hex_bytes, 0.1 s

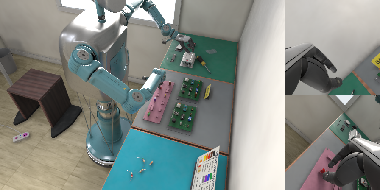R 113 989 1057, 2 100 6, 34 -7 94, 6, tips 15 32 124, 15 62 126, 7 44 74. L 326 857 1256, 51 81 -29, -71 59 39, 7, tips 15 -31 124, 15 -63 125, 6 -44 74. Base. Camera 1020, 0 72 70, 100 0 0

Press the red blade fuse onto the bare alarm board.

7FA8087FD7F87F87FFEED8008008008008008008008008007C68107F7800800800EC1800800800800800800800800800800800800
